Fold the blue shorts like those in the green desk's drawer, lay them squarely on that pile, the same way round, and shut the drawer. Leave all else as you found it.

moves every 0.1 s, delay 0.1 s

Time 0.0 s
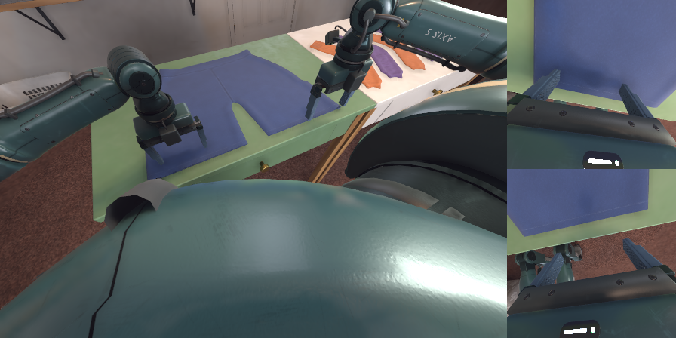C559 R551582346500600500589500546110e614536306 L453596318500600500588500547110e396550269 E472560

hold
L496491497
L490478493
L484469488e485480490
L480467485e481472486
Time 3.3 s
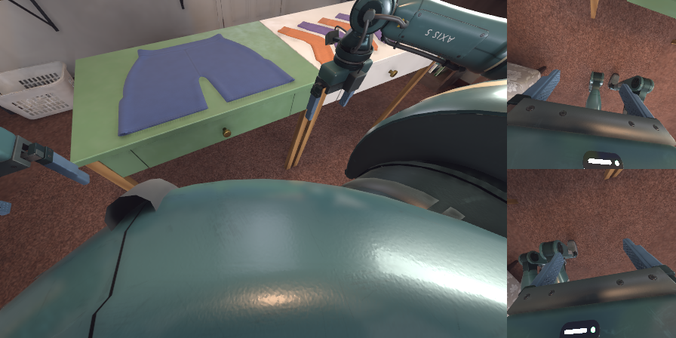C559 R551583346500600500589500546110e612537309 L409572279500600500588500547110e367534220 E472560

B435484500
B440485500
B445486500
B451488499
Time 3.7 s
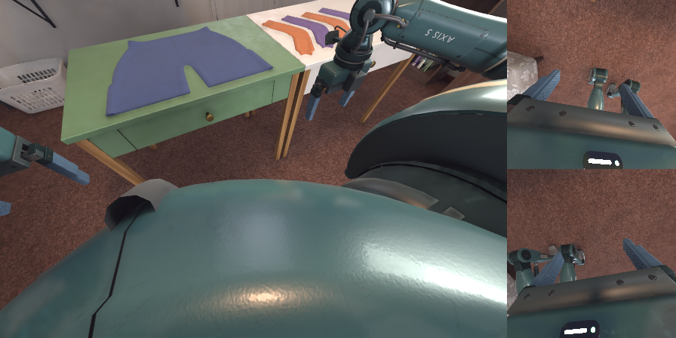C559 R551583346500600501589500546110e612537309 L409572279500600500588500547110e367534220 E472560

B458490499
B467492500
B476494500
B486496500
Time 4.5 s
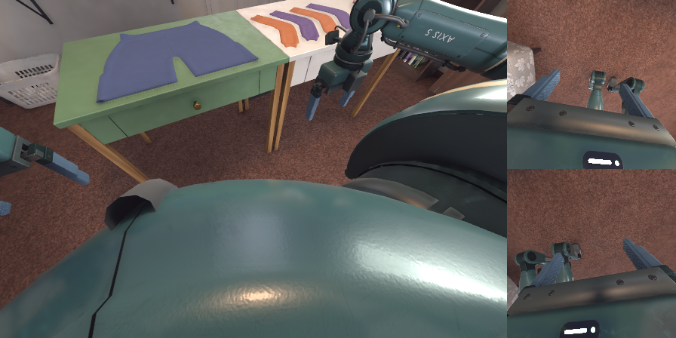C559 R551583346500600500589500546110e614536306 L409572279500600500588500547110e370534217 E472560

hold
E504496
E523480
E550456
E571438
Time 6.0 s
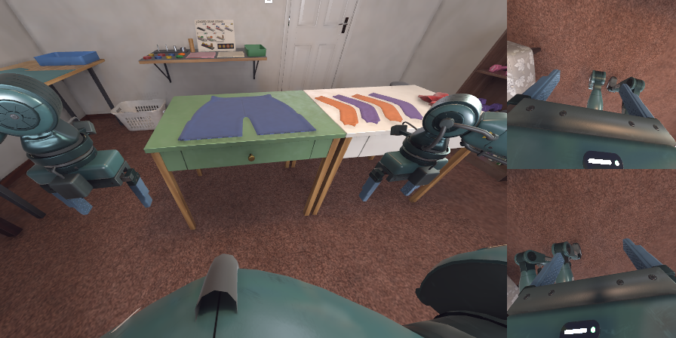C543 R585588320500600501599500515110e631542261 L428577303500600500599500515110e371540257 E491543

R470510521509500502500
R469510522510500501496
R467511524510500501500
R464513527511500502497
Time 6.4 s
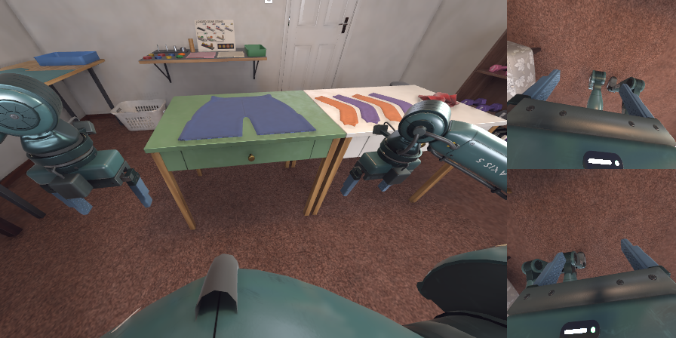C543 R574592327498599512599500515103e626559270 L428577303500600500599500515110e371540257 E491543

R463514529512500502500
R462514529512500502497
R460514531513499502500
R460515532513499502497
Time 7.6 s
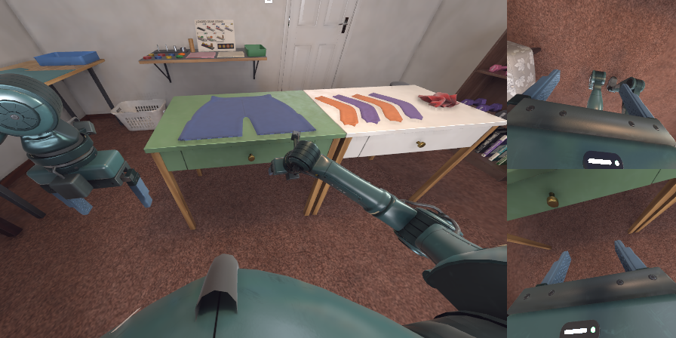C543 R525611368491579561599500515081e590588294 L428577303500600500599500515110e371540257 E491543

R468517531511499502500e483488520
R469516530511500502496e490466533
R473516529510500502500e489453538
R477516527508500502497e481451536
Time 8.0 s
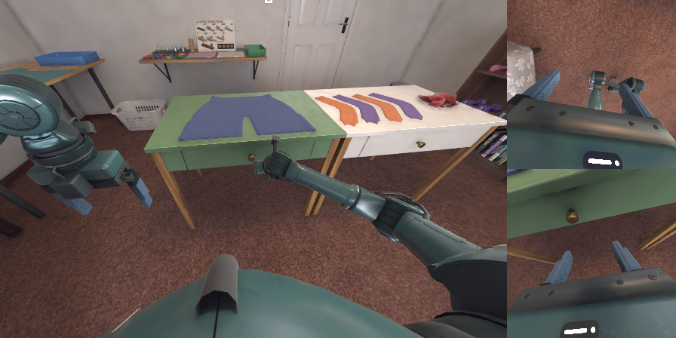C543 R510617381489568573599500515073e581583303 L428577303500600500599500515110e371540257 E491543

R480514526507500502500e472454531
R484512523507500501500e469462523
R491506515e478477513
Re493492504
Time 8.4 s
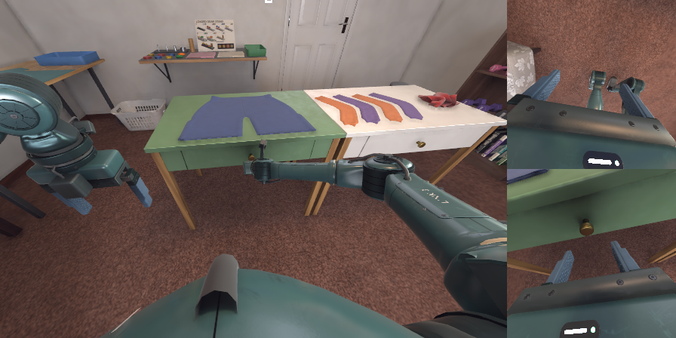C543 R501624391487558580599500516070e570565316 L428577303500600500599500515110e371540257 E491543

hold
R501501499500500500500
hold
hold
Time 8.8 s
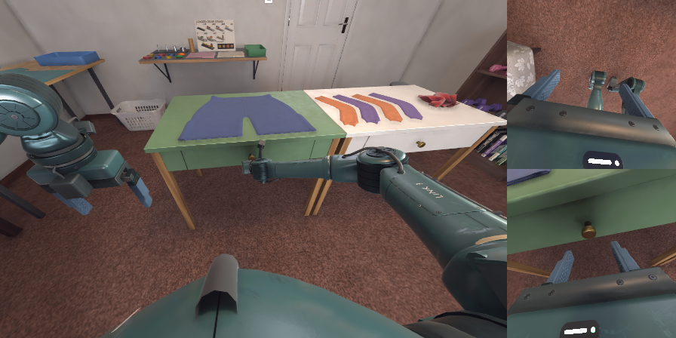C543 R500624393487557581599500516070e568563317 L428577303500600500599500515110e371540257 E491543

R501500500500501500497
R500501502
R499502504500500500500
R499503506
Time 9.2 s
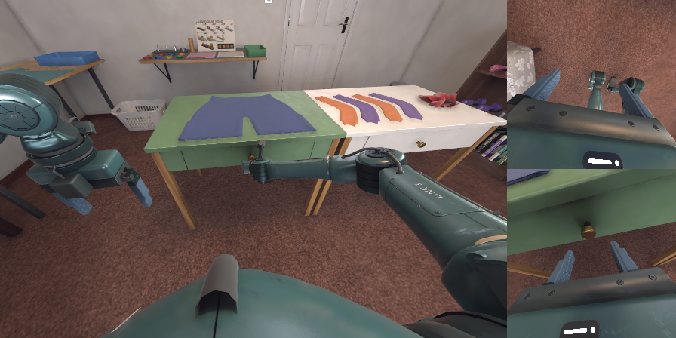C543 R500624393488557581599500515067e568564317 L428577303500600500599500515110e371540257 E491543

R499502505
R499502505500500500496
R499502505
R499503505
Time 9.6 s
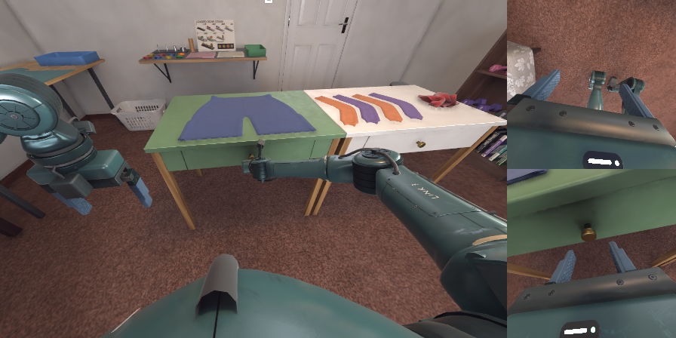C543 R500625396488557581599500515063e566564317 L428577303500600500599500515110e371540257 E491543

R499502505
R499502506
R499502506
R499502505
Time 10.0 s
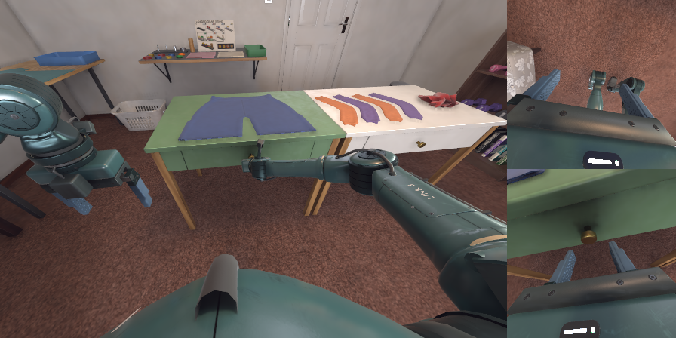C543 R499626398488557581599500515063e564565317 L428577303500600500599500515110e371540257 E491543

R499502505500500500495
R499502506
R499502506
R499502505
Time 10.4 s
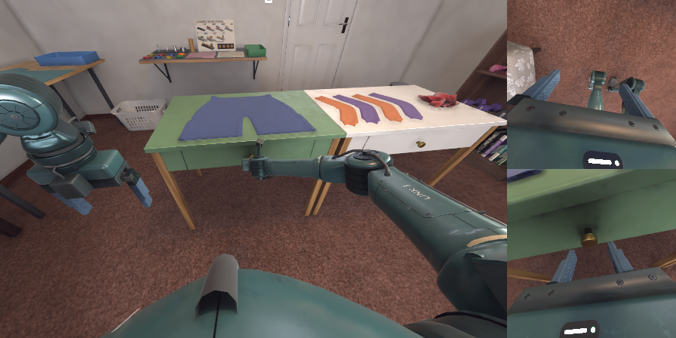C543 R499627400488557581599500515058e562565317 L428577303500600500599500515110e371540257 E491543

R499502505
R500502505
R499502505
R499502505500500500497
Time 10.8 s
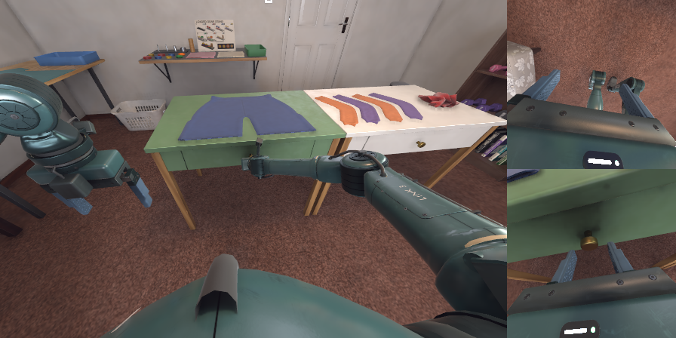C543 R499628402488557581599500515058e560566317 L428577303500600500599500515110e371540257 E491543

R499502505
R500502506
R499503506
R499503505
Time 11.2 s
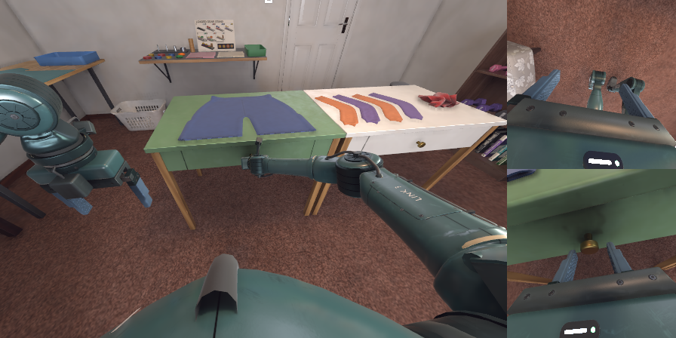C543 R498629405488557581599500515055e558566317 L428577303500600500599500515110e371540257 E491543

R499502505
R499501504
R500501502
hold
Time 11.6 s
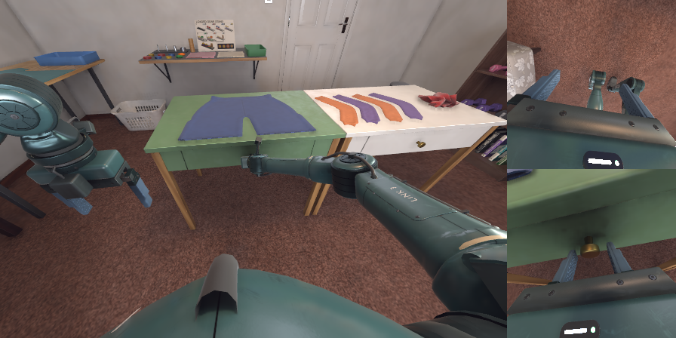C543 R498630407488557581599500515055e555567317 L428577303500600500599500515110e371540257 E491543

hold
R500500500
R500500500500500500460
R500500500500500500460
R500500500500500500460
R500500500500500500460
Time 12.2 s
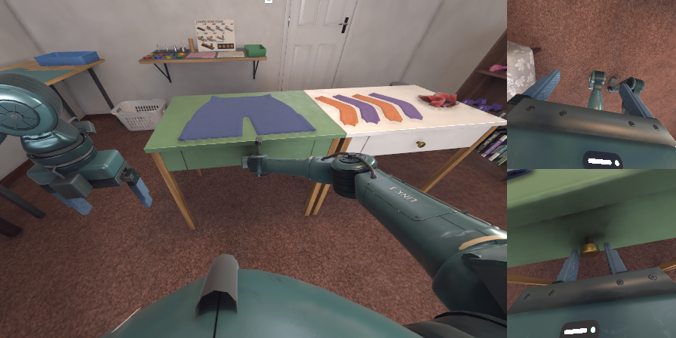C543 R498630407488557581599500515041e555567316 L428577303500600500599500515110e371540257 E491543

hold
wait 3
R501500498
R502500493
R503500488
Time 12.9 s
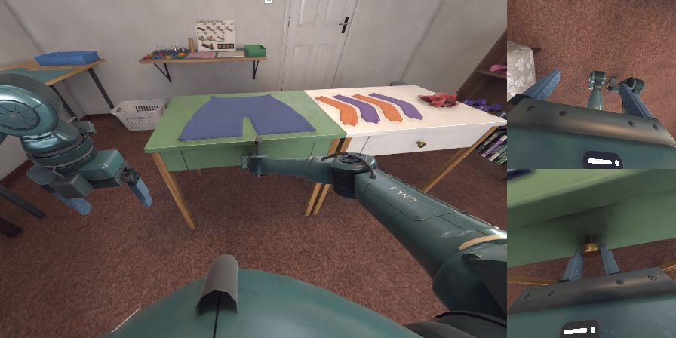C543 R498630407488557581599500515032e555567316 L428577303500600500599500515110e371540257 E491543

R503500483
R504500481
R504500480
R504500479
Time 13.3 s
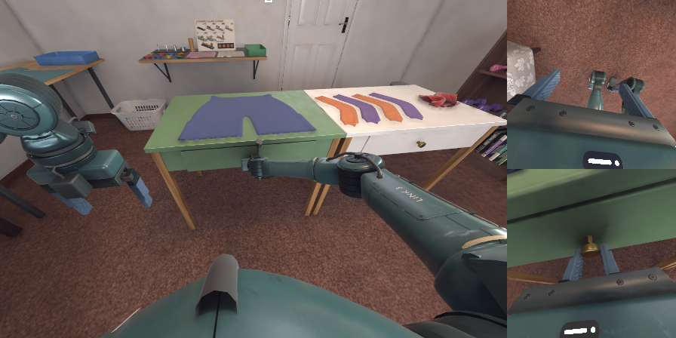C543 R498630402488557581599500515032e559567316 L428577303500600500599500515110e371540257 E491543

R504500479
R504500478
R505500477
R505500476
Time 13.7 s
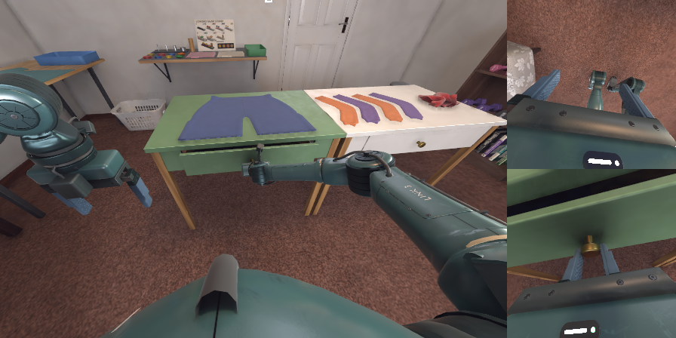C543 R499630395488557581599500515032e564565317 L428577303500600500599500515110e371540257 E491543

R505500476
R505500476
R505500475
R506500474
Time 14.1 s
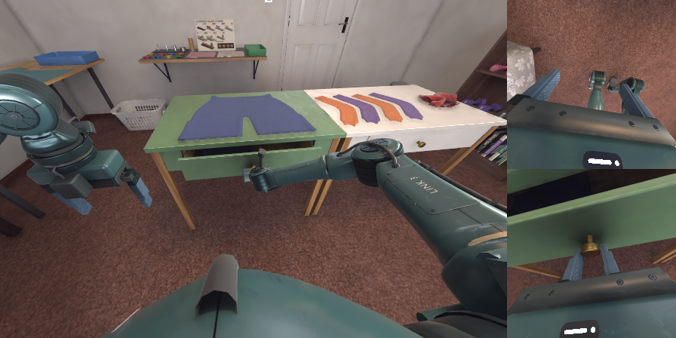C543 R500630387487557581599500515032e566558318 L428577303500600500599500515110e371540257 E491543

R506500474
R506500474
R506500473
R506500472
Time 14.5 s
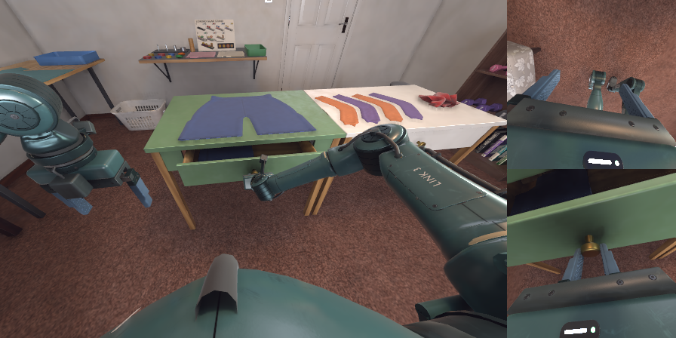C543 R501630378487557581599500515032e565551320 L428577303500600500599500515110e371540257 E491543

R506499473
R506498473500501500500
R506497474
R500500500
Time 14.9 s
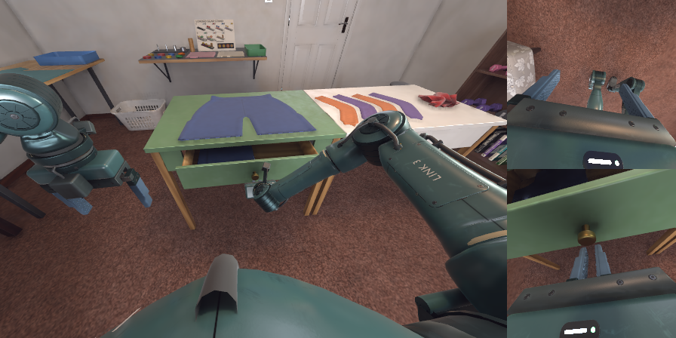C543 R503630368488557581599500515010e562545321 L428577303500600500599500515110e371540257 E491543

hold
hold
hold
hold
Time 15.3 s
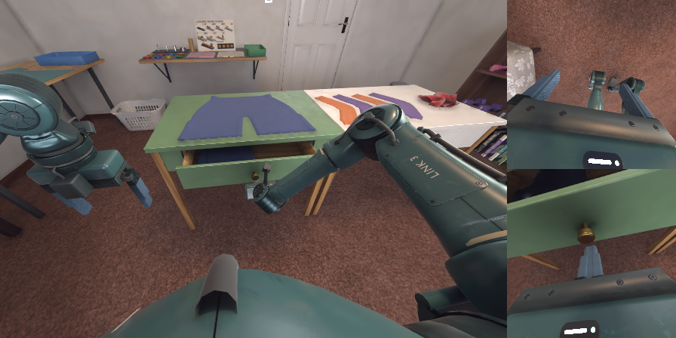C543 R504630368488557581599500515000e560543321 L428577303500600500599500515110e371540257 E491543

R500500500500500500540e508506499
R500500500500500500540e508506499
R500500500500500500540e504503499
R499499500500500500540e501500499
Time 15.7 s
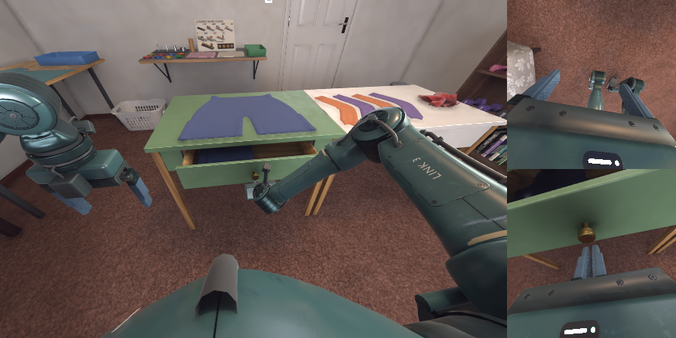C543 R504630368488557581599500515010e562544321 L428577303500600500599500515110e371540257 E491543

R500500500500500500536e500500500
Re500499500
hold
hold
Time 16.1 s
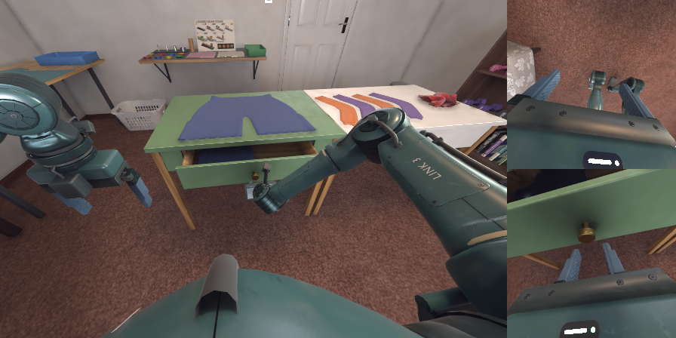C543 R504630368488557581599500515046e562544321 L428577303500600500599500515110e371540257 E491543

hold
hold
R499500501
R497501504503500500500e477488501
R498499508505500501497
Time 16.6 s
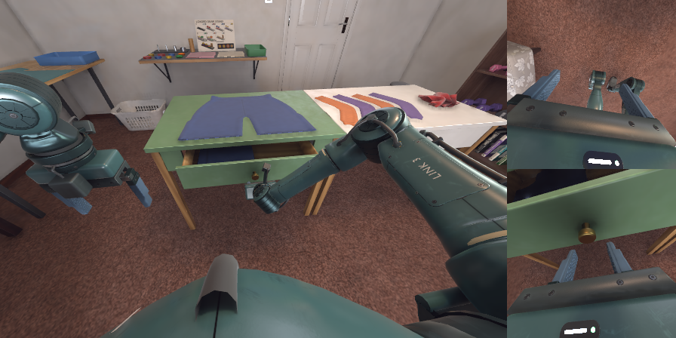C543 R503630368488557581599500515055e562545321 L428577303500600500599500515110e371540257 E491543

R499496508505500500500
Re488493500 Le500501501
R500500500500500500500
hold
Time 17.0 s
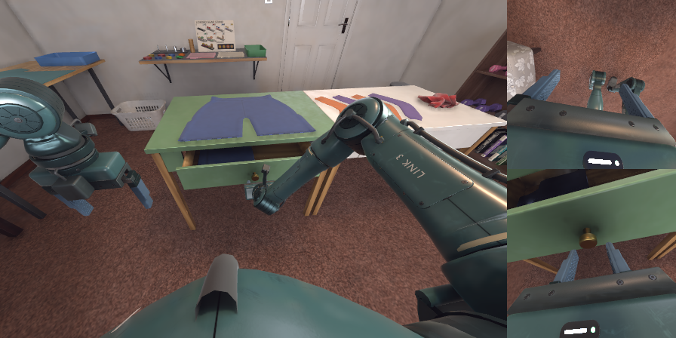C543 R503630371488553584599499515052e552540321 L428578303500600500599500515110e371540257 E491543

hold
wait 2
R500500500500500500460
R501500500500500500460
R501500500500500500460
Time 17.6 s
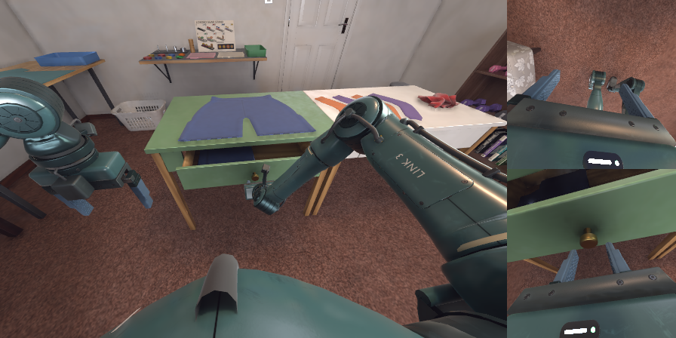C543 R503630371488553584599500515048e551540321 L428578303500600500599500515110e371540257 E491543

R500500500500500500461
hold
hold
hold
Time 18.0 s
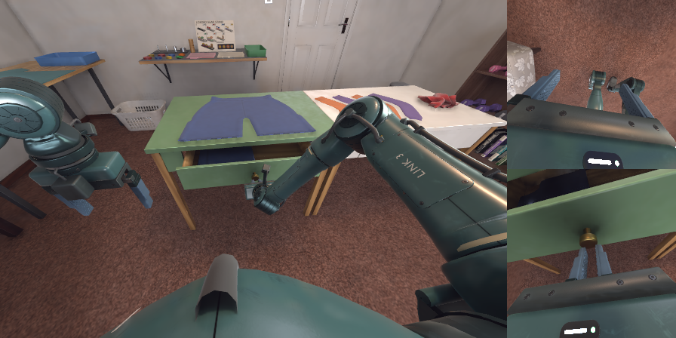C543 R503630371488553584599500515012e552540321 L428578303500600500599500515110e371540257 E491543

hold
hold
hold
R500500497
R501500493
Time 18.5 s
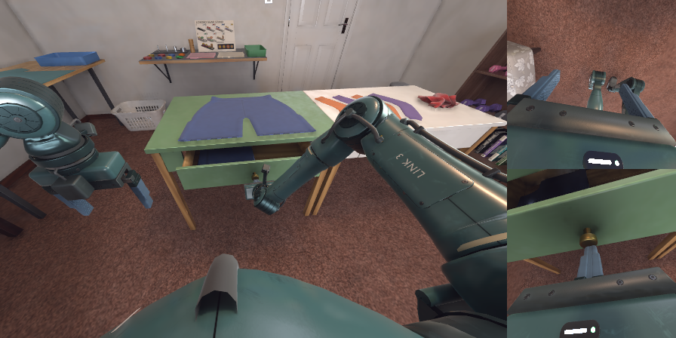C543 R503630371488553584599500515000e552540321 L428578303500600500599500515110e371540257 E491543

R501500491
R501500491
R501500491500501500500
R501500491
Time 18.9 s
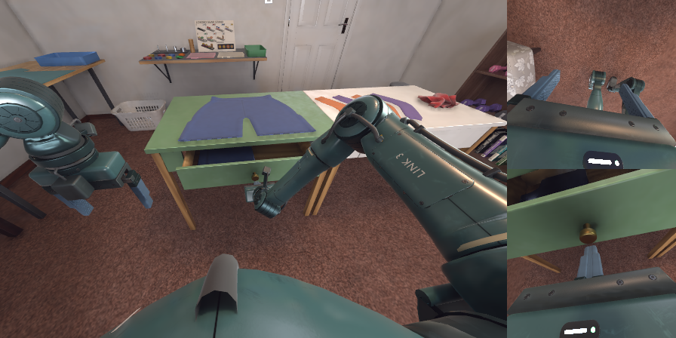C543 R503630367488553584599500515000e551539321 L428578303500600500599500515110e371540257 E491543

R501500491
R501500491499500499500
R501500491
R501500491
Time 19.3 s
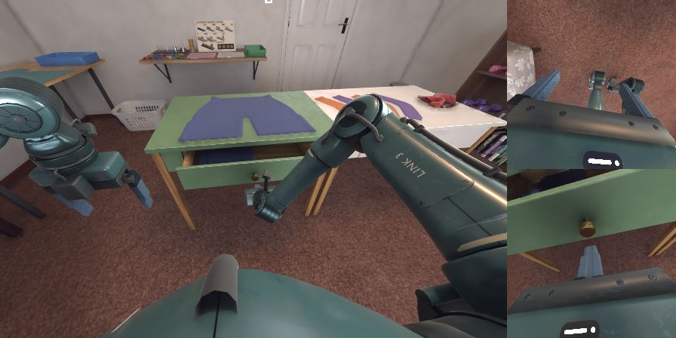C543 R504630364489553584599499514000e551539321 L428578303500600500599500515110e371540257 E491543

R501500491
R501500492
R500500494
R500500498
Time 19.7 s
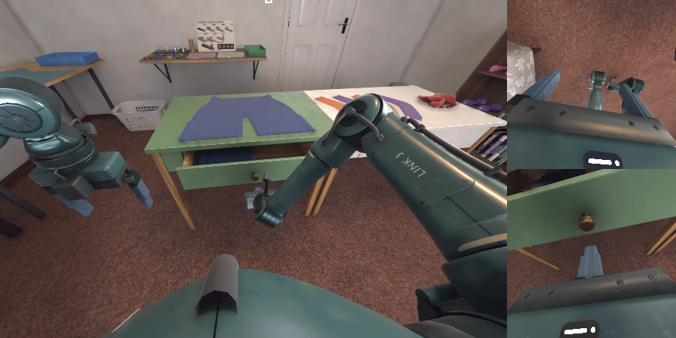C543 R504630360489554584599499514000e551539321 L428578303500600500599500515110e371540257 E491543

hold
hold
R504490502496500500500e514490500
R508480503492500499500e526481499
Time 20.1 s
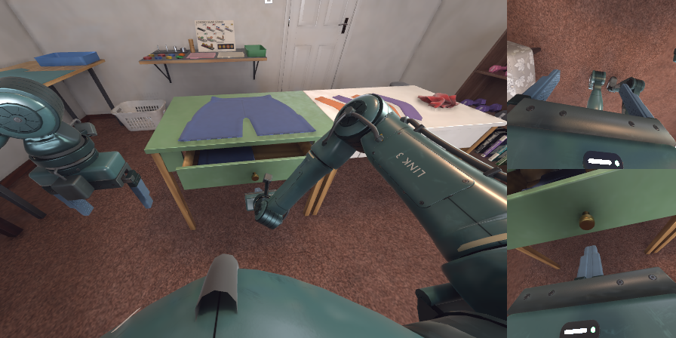C543 R504630359489554583599499514000e551539321 L428578303500600500599500515110e371540257 E491543

R510473505490500499500e536477497
R510473506489500499500e539481495
R511474509488500498500e540484493
R512475510487500498500e535487492
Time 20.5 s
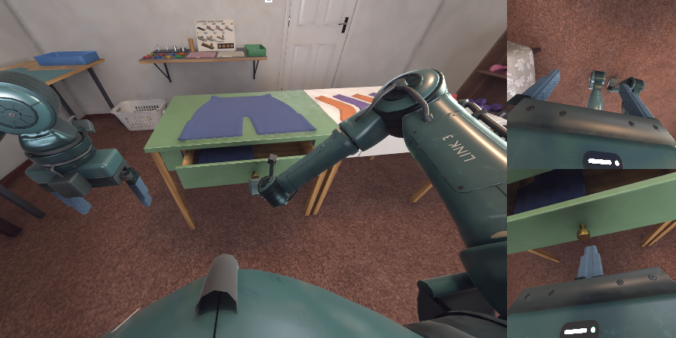C543 R508618361490566574599500514000e565529320 L428577303500600500599500515110e371540257 E491543

R513477512487500498500e530491492
R514481514486500498500e527494492
R515487518486500498500e521502494
R515491521487499498500e515506496
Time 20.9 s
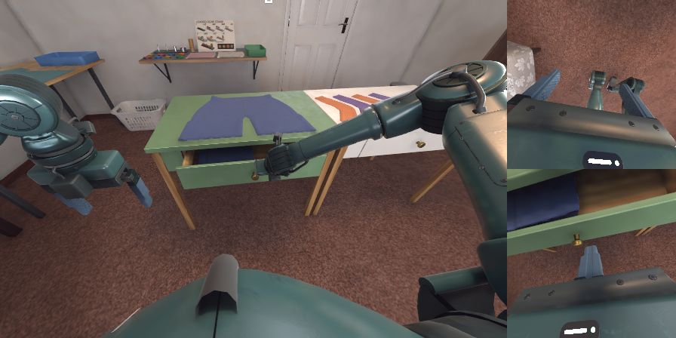C543 R514609367491580560599500514000e578526317 L428577303500600500599500515110e371540257 E491543

R517495526487499498500e508505498
R519496533487500498500
R519496537487500498500
R517497536487500498500
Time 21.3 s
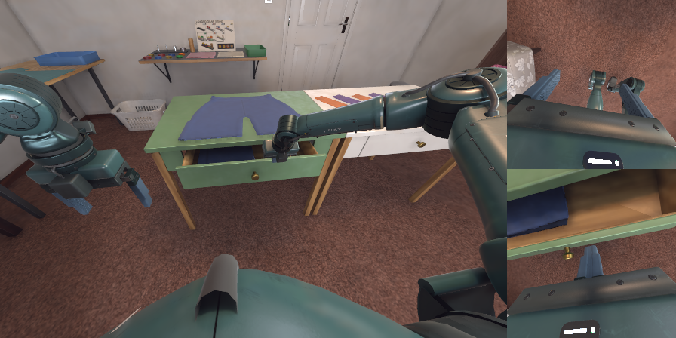C543 R521606379493590544599500514000e582527316 L428577303500600500599500515110e371540257 E491543

R513498532488500498500
R509500526489500498500
R504504518492499498500
R500509512496499499500
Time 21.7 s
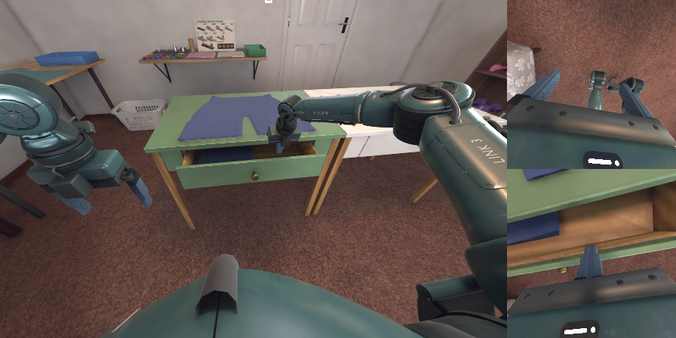C543 R526606392495596528599501515000e574532319 L428577303500600500599500515110e371540257 E491543

R499518509
R500526508
R500530505
R500528503
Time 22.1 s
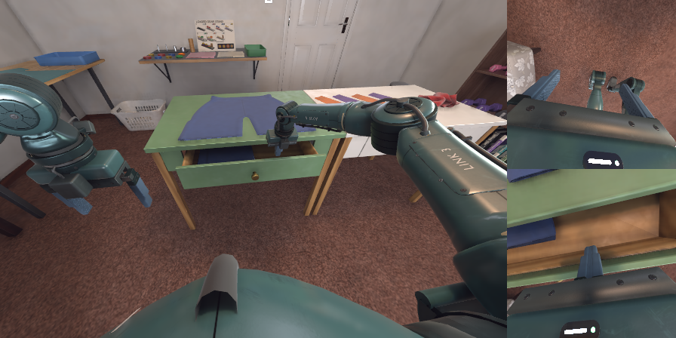C543 R526614395496597526599500515000e567539320 L428577303500600500599500515110e371540257 E491543

R499518501500500500500
hold
hold
hold
R501500497
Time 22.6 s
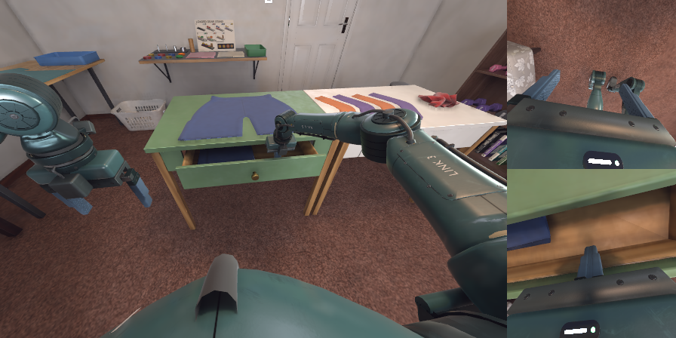C543 R525621396496597526599500515000e564544321 L428577303500600500599500515110e371540257 E491543

R502500493
R502500491
R502500491
R501500490
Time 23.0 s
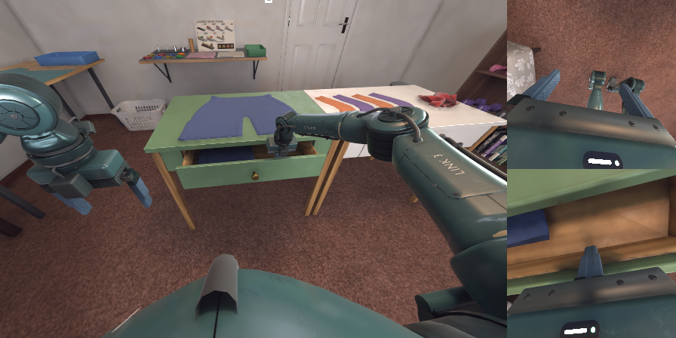C543 R526621393496597526599500515000e567543320 L428577303500600500599500515110e371540257 E491543

R502500485
R502500483
R502501483
R502501482
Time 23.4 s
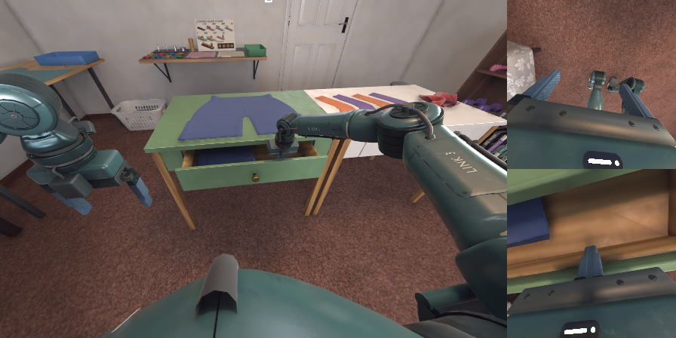C543 R526620390495596527599500515000e571541319 L428577303500600500599500515110e371540257 E491543

R502501481
R502501481
R502501481
R503501480e508491498
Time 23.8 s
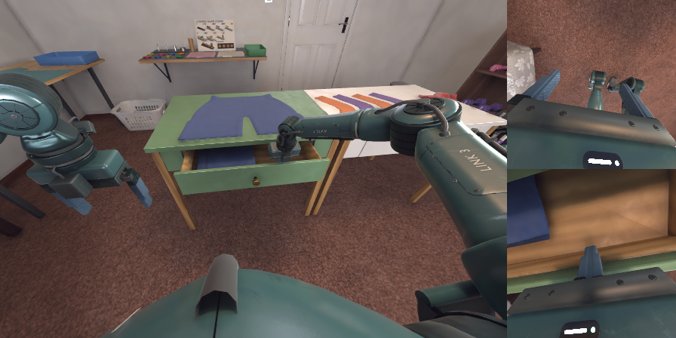C543 R527620385495596527599500515000e576538318 L428577303500600500599500515110e371540257 E491543

R503501480e509491497
R503501480
R503501480
R503501480
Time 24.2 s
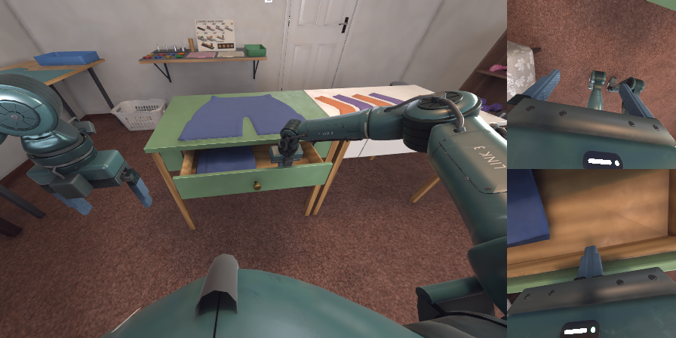C543 R528621379495596527599501515000e579536317 L428577303500600500599500515110e371540257 E491543

R503501480
R503501480
R503501480498500499500
R503501480
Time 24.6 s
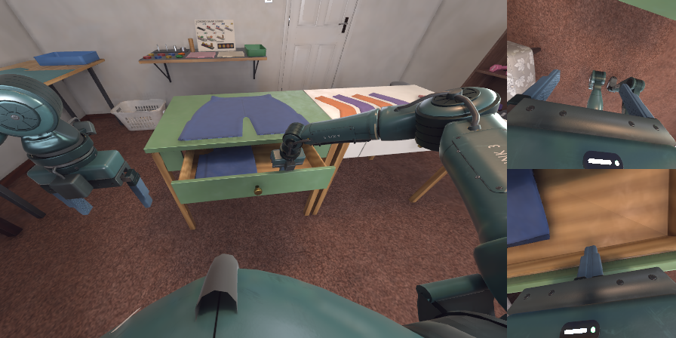C543 R529620373495596527599501515000e583534316 L428578303500600500599500515110e371540257 E491543

R503501480
R503501480
R503501481
R503502481
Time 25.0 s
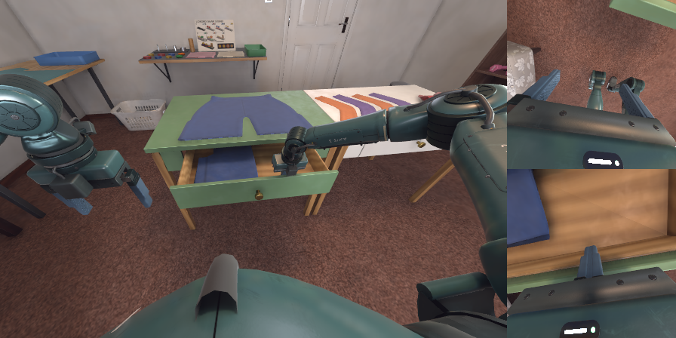C543 R529620367496596527599500515000e586532315 L428578303500600500599500515110e371540257 E491543

R503502481
R503502482
R503502483
R503502483e509504496
